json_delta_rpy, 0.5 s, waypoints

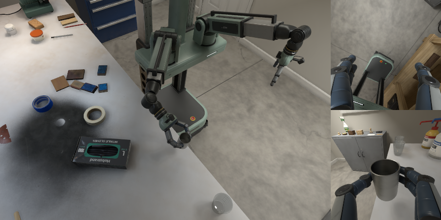R 589 -449 1007, 92 17 -36, 18 -98 0, 45, tips 0 -32 145, 12 30 147, -12 31 146. L 580 171 1073, 0 0 -100, 47 -88 0, 126, tips 0 75 145, 12 -74 147, -12 -74 147. Camera 873 -781 1848, -46 35 -82, 58 81 2

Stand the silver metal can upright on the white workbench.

{"right": {"position": {"x": -8.5, "y": -99.4, "z": -42.1}, "rotation": {"roll": 0.7, "pitch": -5.8, "yaw": -10.1}, "grip": 0.24, "thumb": {"thumb_x": 0.0, "thumb_y": 13.6, "thumb_z": -3.0}, "index": {"index_x": 0.0, "index_y": -8.9, "index_z": -1.5}, "middle": {"middle_x": 0.0, "middle_y": -11.4, "middle_z": -1.9}}}
